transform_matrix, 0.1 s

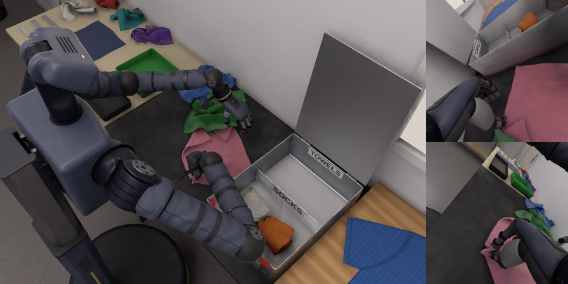R 359 -96 835, 0 0 -100, 26 97 0, 1, tips 15 32 125, 21 48 125, 8 49 126, -12 47 122, -28 49 110. L 584 -75 892, 0 0 -100, -30 96 0, 43, tips 15 -18 125, 21 -76 125, 4 -76 125, -12 -76 122, -27 -78 109. Base. Camera -125 -738 2062, 41 46 -79, 73 -68 -1
right matrix: -0.966 0.257 0.001 0.359 0.257 0.966 0.000 -0.096 -0.001 0.001 -1.000 0.835; gripper: 0.001; thumb: 0.015 0.032 0.125; index: 0.021 0.048 0.125; middle: 0.008 0.049 0.126; ring: -0.012 0.047 0.122; little: -0.028 0.049 0.110
left matrix: -0.955 -0.295 -0.003 0.584 -0.295 0.955 0.002 -0.075 0.003 0.003 -1.000 0.892; gripper: 0.043; thumb: 0.015 -0.018 0.125; index: 0.021 -0.076 0.125; middle: 0.004 -0.076 0.125; ring: -0.012 -0.076 0.122; little: -0.027 -0.078 0.109
base: 0.000 0.000 0.000

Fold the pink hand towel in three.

right matrix: -0.966 0.257 0.001 0.359 0.257 0.966 0.000 -0.096 -0.001 0.000 -1.000 0.835; gripper: 0.000; thumb: 0.019 0.066 0.110; index: 0.019 0.030 0.116; middle: 0.005 0.039 0.120
left matrix: -0.970 -0.245 -0.003 0.578 -0.245 0.970 0.002 -0.083 0.003 0.003 -1.000 0.888; ring: -0.012 -0.077 0.122; little: -0.028 -0.079 0.109
